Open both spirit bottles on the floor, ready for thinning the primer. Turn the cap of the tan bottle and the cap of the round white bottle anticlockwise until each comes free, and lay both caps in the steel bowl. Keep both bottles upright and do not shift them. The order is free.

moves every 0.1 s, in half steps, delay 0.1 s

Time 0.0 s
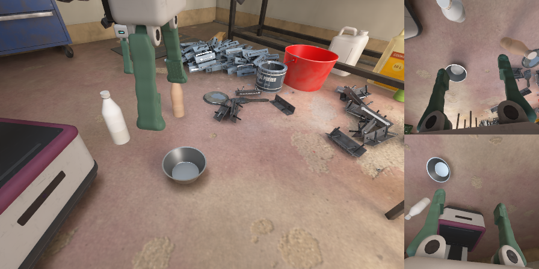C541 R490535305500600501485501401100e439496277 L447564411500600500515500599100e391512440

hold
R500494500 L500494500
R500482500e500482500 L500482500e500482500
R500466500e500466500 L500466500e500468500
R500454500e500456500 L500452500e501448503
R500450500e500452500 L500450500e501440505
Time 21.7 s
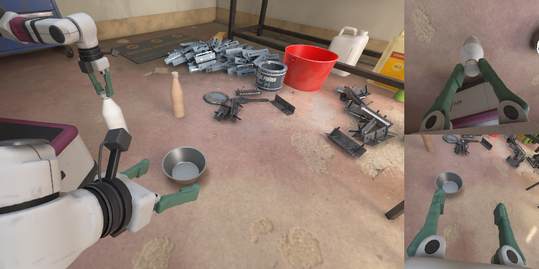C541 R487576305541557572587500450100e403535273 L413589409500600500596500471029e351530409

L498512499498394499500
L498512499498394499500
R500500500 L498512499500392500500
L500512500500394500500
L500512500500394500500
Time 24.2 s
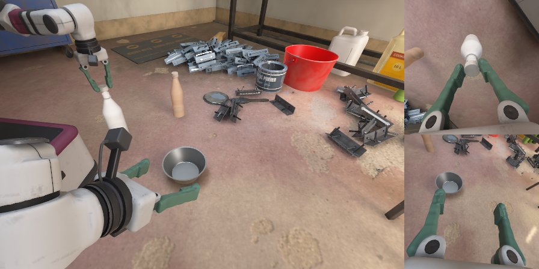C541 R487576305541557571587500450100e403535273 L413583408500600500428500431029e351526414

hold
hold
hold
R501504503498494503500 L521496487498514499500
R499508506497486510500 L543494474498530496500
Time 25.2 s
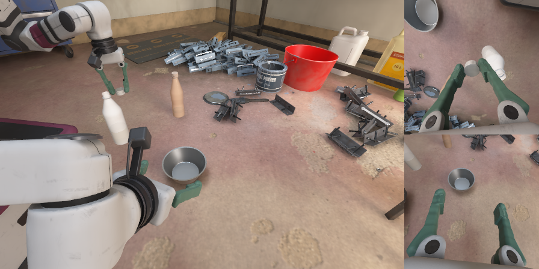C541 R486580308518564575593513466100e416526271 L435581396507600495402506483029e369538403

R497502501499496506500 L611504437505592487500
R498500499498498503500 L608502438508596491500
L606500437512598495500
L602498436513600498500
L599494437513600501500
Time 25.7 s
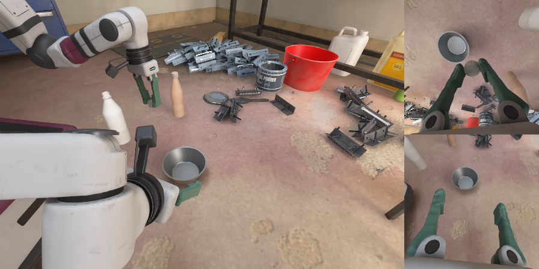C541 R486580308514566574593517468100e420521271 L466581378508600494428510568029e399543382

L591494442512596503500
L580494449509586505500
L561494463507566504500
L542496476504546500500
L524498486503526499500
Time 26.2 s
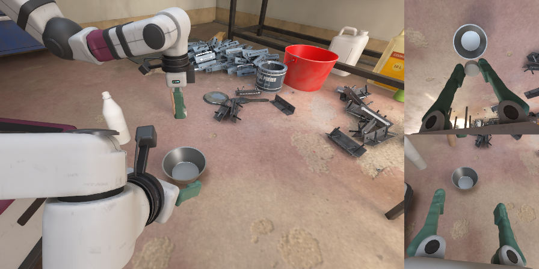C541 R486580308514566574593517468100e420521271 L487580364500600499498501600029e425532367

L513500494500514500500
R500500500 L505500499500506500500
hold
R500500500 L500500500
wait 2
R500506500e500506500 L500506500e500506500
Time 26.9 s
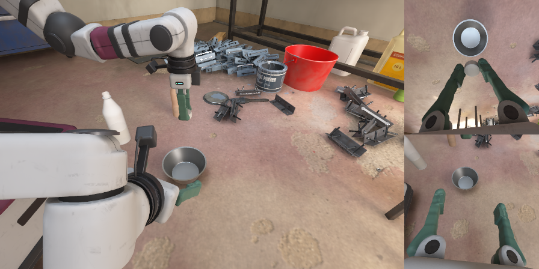C541 R486580308514566574593517468100e420521271 L490580363500600500507500600029e429529365

R500518500e500516500 L500518500e500518500
R500530500e500530500 L500530500e500530500
R500540500e503536499 L500538500e500538500
R500548500e507532500 L500548500e498542499
R502546501e507532500 L500548500e498540499
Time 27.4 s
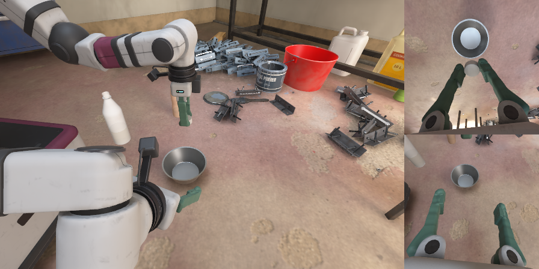C541 R485587309513566574593517468100e421527271 L490586363500600500507500600029e429535365

R500544500e505534499 L500544500e500540500
R500538500e500538500 L500538500e500540500
R501536498e500540500 L500536500e500540500
R500540500e500540500 L500538500e500540500
R500540500e501540498 L500540500e500540500
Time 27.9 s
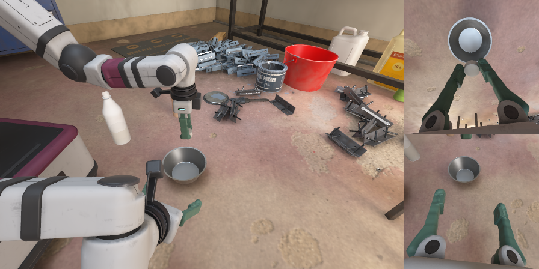C541 R486599309513566574593517468100e422537271 L490598363500600500507500600029e429546365

R500540500e500538500 L500540500e500540500
R500538500e500538500 L500538500e500540500
R500538500e500540500 L500538500e500540500
R500538500e500540500 L500538500e500540500
R500538500e500540500 L500538500e500540500
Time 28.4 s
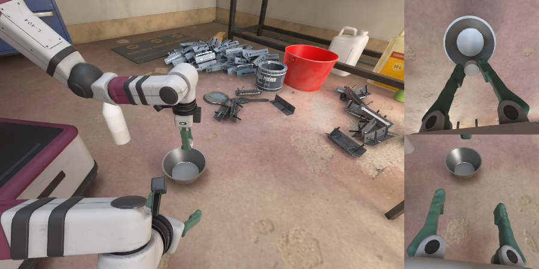C541 R486610308513566574593517468100e422548271 L490610363500600500507500600029e429557365

R500536500e500540500 L500536500e500540500
R500536500e498540499 L500536500e500540500
R500532500e496546500 L500532500e500540500
R500522500e491544499 L500520500e502534501
Re496522500 L500508500
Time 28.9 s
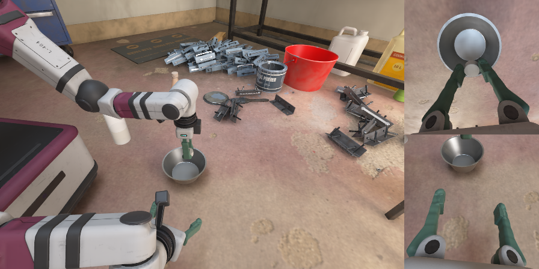C541 R486620308513566574593517468100e421560271 L490620363500600500507500600029e429568365

hold
hold
hold
R500502500
L500502500
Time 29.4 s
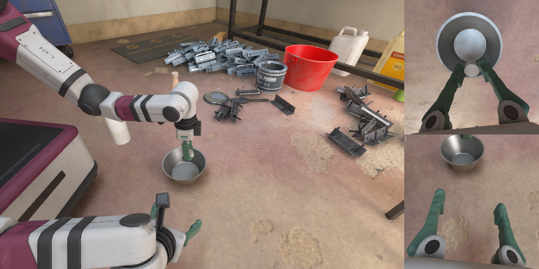C541 R486621309513566574593517468100e420562271 L490621363500600500507500600029e429570365

L500516500
L501532498
L501548498
L501558498
L501564498
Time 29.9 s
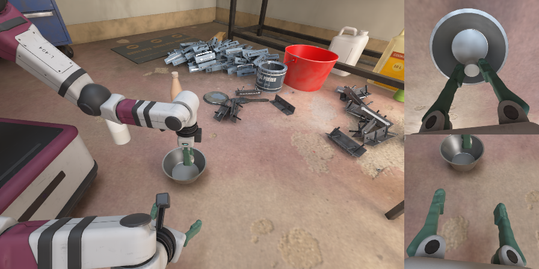C541 R486621308514566574593517468100e420562271 L490629363500600500507500600029e429569365

L503562499
L503548499
L500532500
L500520500
L500512500500500500514
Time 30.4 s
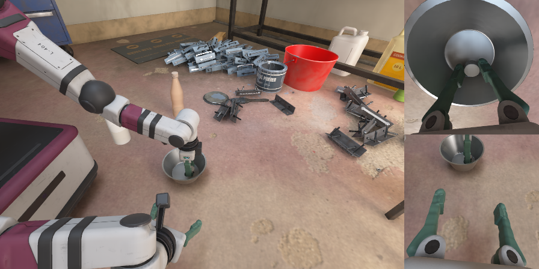C541 R486621308514566574593517468100e420562271 L490643362500600500507500600029e433566362

L500504500500500500512
L499502502
hold
hold
hold
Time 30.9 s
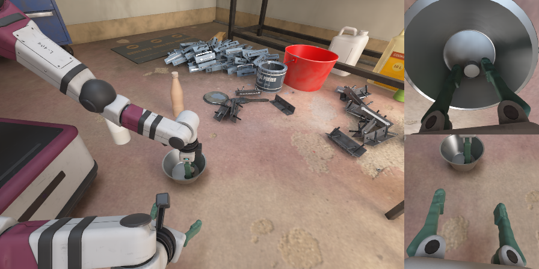C541 R486621309514566574593517468100e420562271 L490644362500600500507500600041e434565362

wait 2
R500496500 L500496500
R500484500e498486499 L500484500e500486500
R499468502e500468500 L500468500e500466500
R500456500e498460499 L500456500e499460502
R498458499e498460499 L499458502e497462501
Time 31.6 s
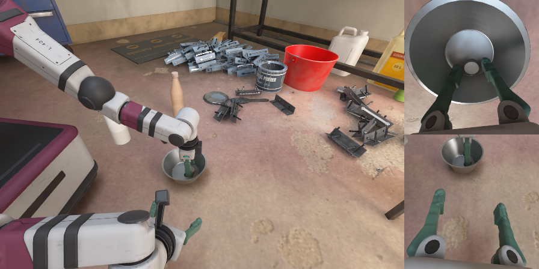C541 R486617309514566574593517468100e420559271 L490640362500600500507500600041e434562362

R498468499e503460499 L500468500e503460499
R500482500e503474499 L500482500e504474498
hold
hold
hold
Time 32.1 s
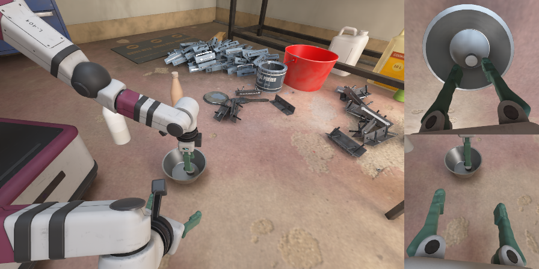C541 R486610308513566574593517468100e420551271 L490633363500600500507500600041e434554362

hold
R501496498502504492500 L501476498
R503494495504510486500 L501452503500502500500
R503490490504516481500 L497438521500516500500
R504486489504522477500 L492432546499532502500
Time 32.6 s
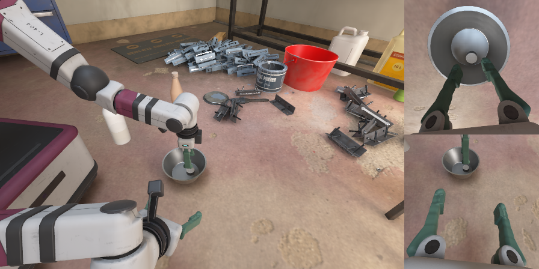C541 R486609308520564574593512465100e416556271 L490627363500600500508500600041e431557363

R503488490504520481500 L488434576498552503500
R501492494504516489500 L486442600497570505509
R500494496504510493500 L482448610497578505500
R501496498503506495500 L481450612498582503500
R500498500 L481452612496582502500
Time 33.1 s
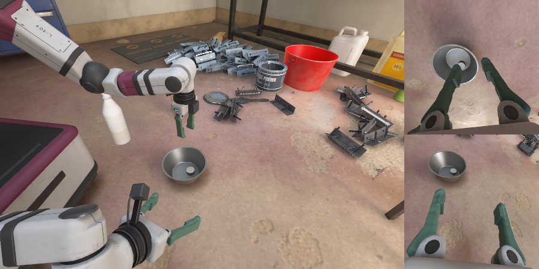C541 R487607305540557572587501451100e404565273 L487610385498600499558502582041e427560382

L480452611496582502500
L480450611497582501500
L480450611497580501500
L480450611497578501500
L478450610497574501500
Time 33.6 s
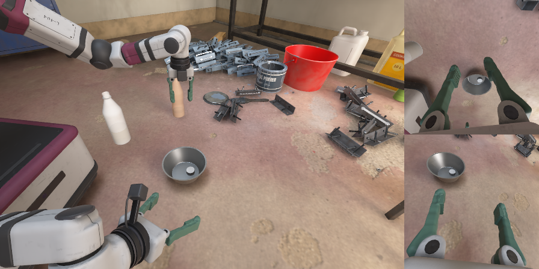C541 R487606305541556572587500450100e403566273 L481597416496600499599504516050e423551407

L477450611498572499500
L478452610499568497500
L476456604499562497500
L480462595500556496500
L486474573501542494500
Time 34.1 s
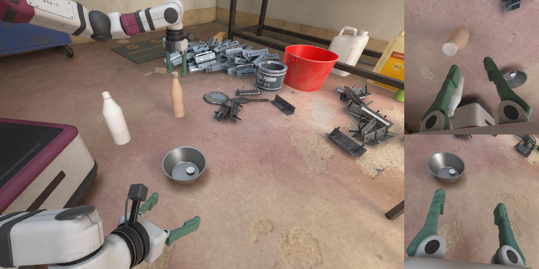C541 R487607305541556572587500450100e403566273 L474583446496600499587503451050e419535424

L490484550500528496500
L494492531501518498500
L497494517501510498500
L499498506
L499500502
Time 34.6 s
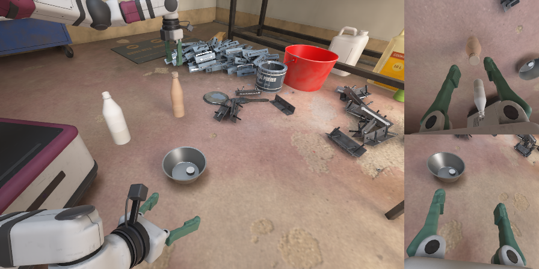C541 R487607305541556572587500450100e403566273 L472579459500600499572500430050e419529428

hold
hold
L500512493501504498500
L500526488501508498500
L500540488500508500500
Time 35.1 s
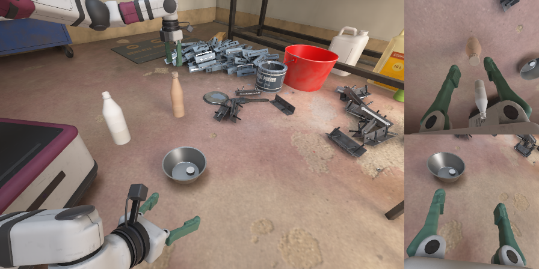C541 R487607305541556572587500450100e403566273 L471581458501600500570500429050e417530428

L499548490500508500500
L499542495
L500532500
L500520500
L500512500
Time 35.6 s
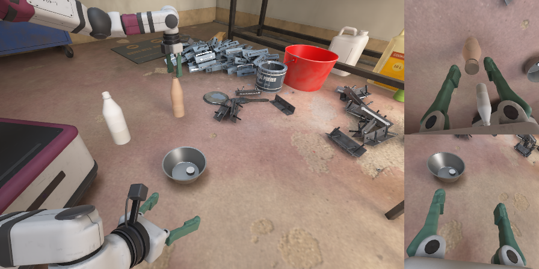C541 R487607305541556572587500450100e403566273 L471592457500600500567500426050e418535425

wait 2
L500500500500500500460
L500500500500500500460
L500500500500500500460
hold
L500500500500500500460
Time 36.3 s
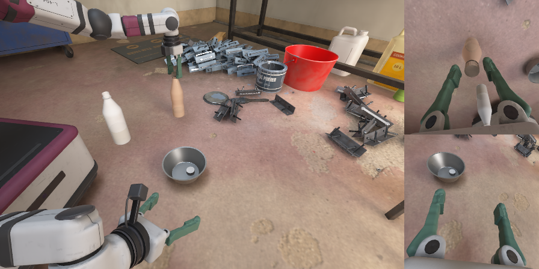C541 R487607305541556572587500450100e403566273 L471593457500600500567500426043e418536424

L500500500500500500465
hold
hold
hold
hold
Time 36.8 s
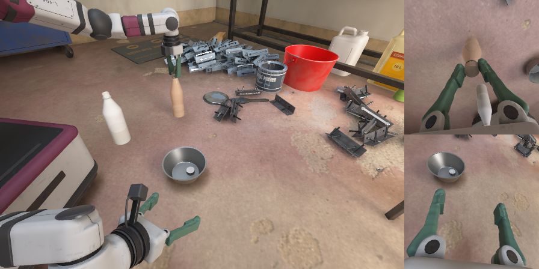C541 R487607305541556572587500450100e403566273 L471593457500600500567500426027e418536424

hold
hold
L501490498
L503484495
L513486482500504500500
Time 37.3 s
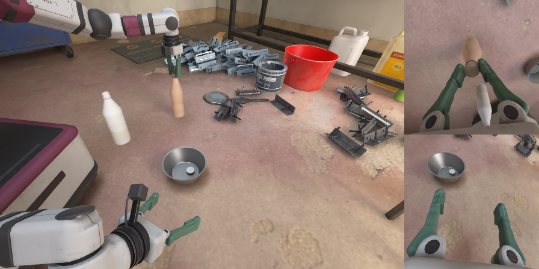C541 R487607305541556572587500450100e403566273 L471592457500600500567500426027e418536424

L526494464500510500500
L538498446500514500500
L545498434500514500500
L551496423500514500500
L554496418500514500500
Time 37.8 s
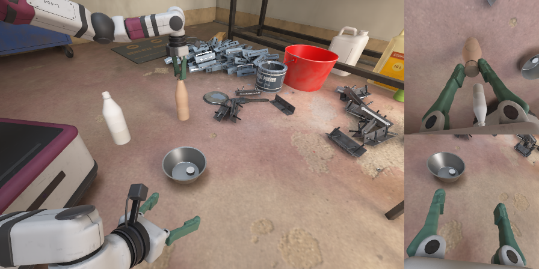C541 R487607305541556572587500450100e403566273 L479591445500600500560500420027e423538419

L556494415500512500500
L555492414500510500500
L552490415500508500500
L552488415500508500500
L550482414498508499500
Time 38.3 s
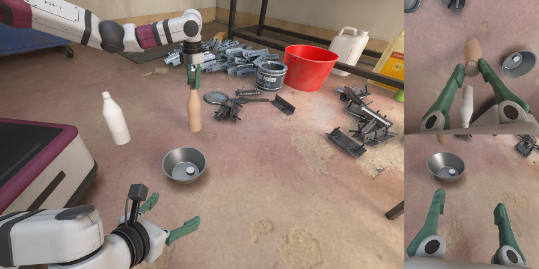C541 R487607305541556572586500450100e403566273 L495589422500600500551500414027e436540402

L549478413499508497500
L545474415501508498500
L541468413500508500500
L537464413500510500500
L532462412500510500500
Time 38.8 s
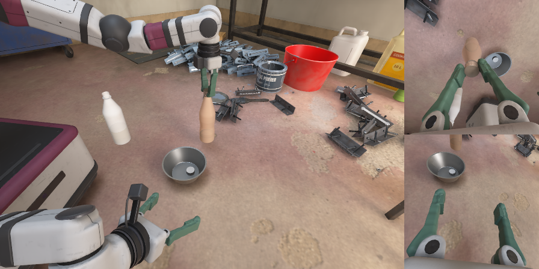C541 R487607305541556572587500450100e403566273 L508582397500600500544500410027e448532384

L527462409500512500500
L521462408500514500500
L513468406500516500500
L505476404498518499500
L497490401498520499500
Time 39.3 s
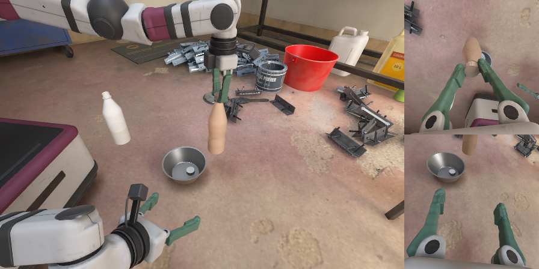C541 R487607305541556572587500450100e403566273 L515573372500600501532501405027e454520366

L491502400500520500500
L486512401500520500500
L478524406500520500500
L471536411500520500500
R502500501 L463542416499520502500
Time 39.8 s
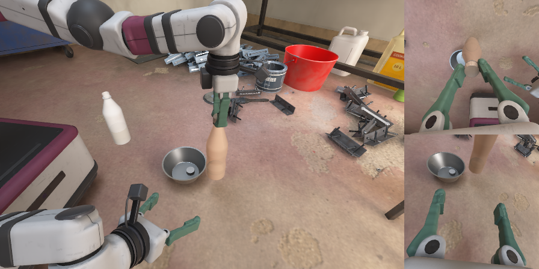C541 R487607305541556572587500450100e403566273 L512574344501600501513501401027e451522351

R507506511 L457544422497518501500
R516514523501498498500 L452546428498516499500
R526522536503498499500 L449542436500512500500
R527528541 L453534445501510503500
R522528538 L462526457499508502500
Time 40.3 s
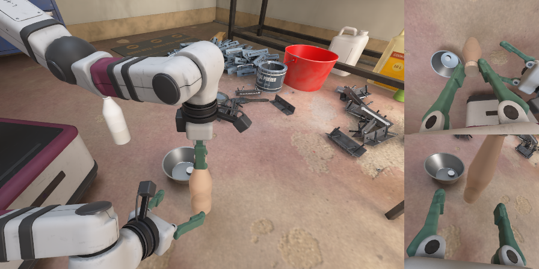C541 R490610310541555573587501451100e408562274 L500586323501600500497500400027e441535340

R515526530497502501500 L473518471500506500500
R510520519 L481512482500504500500
R505514512496502500500 L487506486
R501508505
L498500499
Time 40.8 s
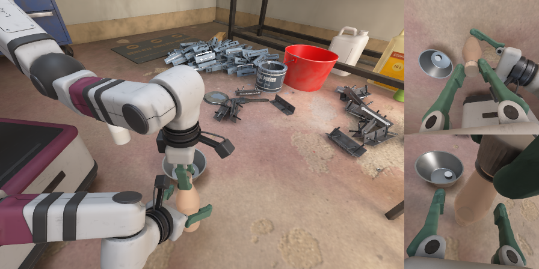C541 R494616318541556572587500450100e417554277 L493591315500600500492500400027e435540336

hold
R501500498500500500460
R500500500500500500460
R500500500500500500460
hold
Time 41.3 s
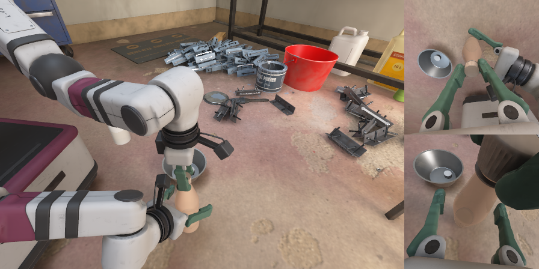C541 R494617318542557571586500450100e418553277 L492592315500600500492500400027e435540336

hold
R500500500500500500460
R500500500500500500460
R501498498500500500460
R501498498500500500460
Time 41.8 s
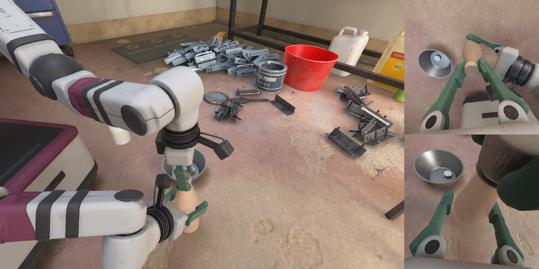C541 R494617318541557571587500450067e418553277 L492592315500600500492500400027e435540336

R500500500500500500460
R498500499500500500490
R500498500500500500490
R500500500500500500490
R500500500500500500490
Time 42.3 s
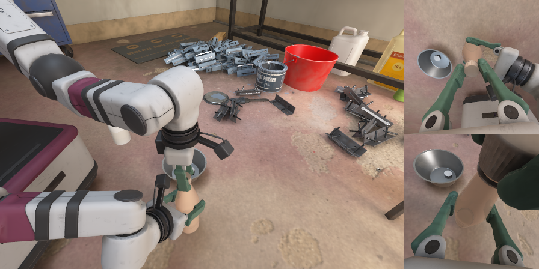C541 R494617318541557571587500450055e418553277 L492591315500600500492500400027e435540336

hold
hold
hold
hold
L500500500502482501500
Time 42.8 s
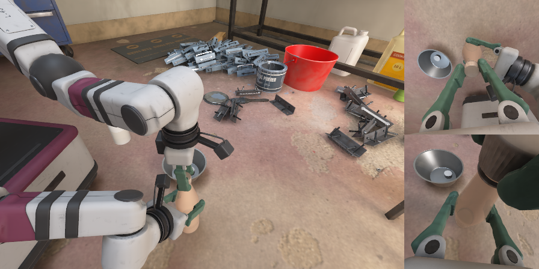C541 R494617318541557571587500450053e418553277 L492592315500600500492500400027e435540336

L500498500502460501500
R503498499 L500498500501440498500
L500500500501426498500
L500500500502414501500
L500500500502410501500
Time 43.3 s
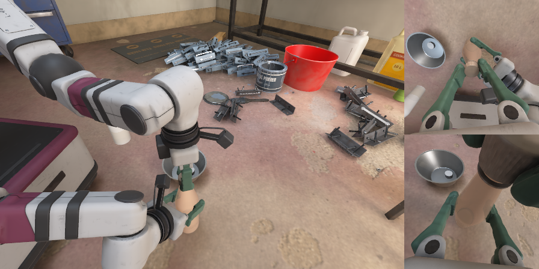C541 R494616318541557572587500451053e418553277 L492591315500600500532500405027e435540336

L500500500501444498500
L500500500500482500500
hold
L500500500
R500500500498500499540
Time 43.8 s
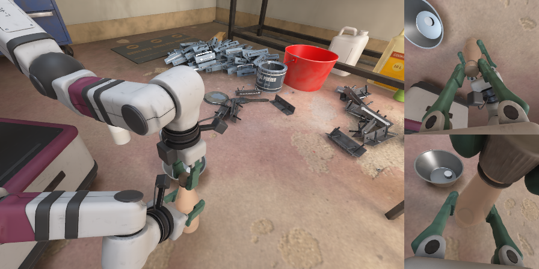C541 R494616318541557571586501450053e418553277 L493591315500600500569500428027e435539336

R500500500498500499540
R500500500500500500540
R502500501501500498540
R502500501499500497540
R500500500498500499540
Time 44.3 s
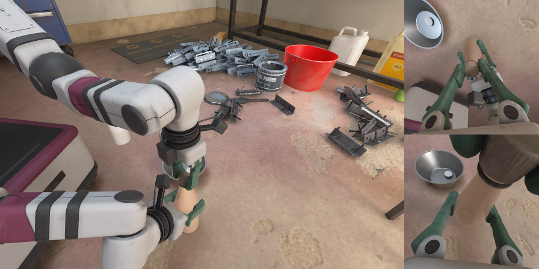C541 R494617318541556572586500450056e418553277 L492591315500600500569500428027e435539336

R500500500500500500537
hold
hold
hold
hold
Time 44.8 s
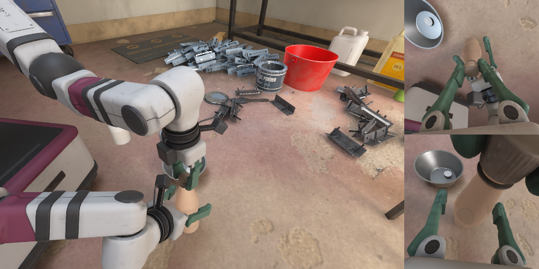C541 R494617318541556572587500450098e418553277 L492591315500600500569500428027e435539336

hold
R499498497
R496488491 L506496506
R490476481503498499500 L514490515501498498500
R483468469 L524482526501494498500
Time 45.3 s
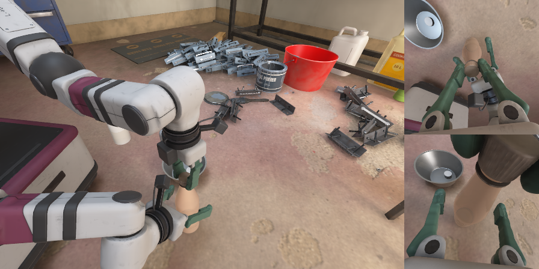C541 R494615317541556571587500450100e416555277 L493591315500600500569500428027e436539336

R477468459 L533476535500492500500
R477474464500500500500 L538470545500492500500
R479480472 L546464557500490500500
R484486477499500502500 L549456568498486499500
R489490482 L549452575499484497500
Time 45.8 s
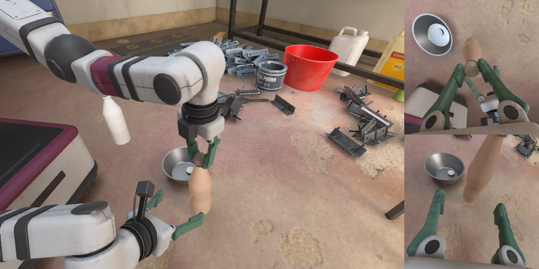C541 R488608308541556572587500450100e405564274 L502584327500600501574501433027e443532342

R493494492 L542454582501482498500
R497498498500500500500 L535458587500480500500
L527468592500480500500
L520478597500480500500
L512490602500480500500
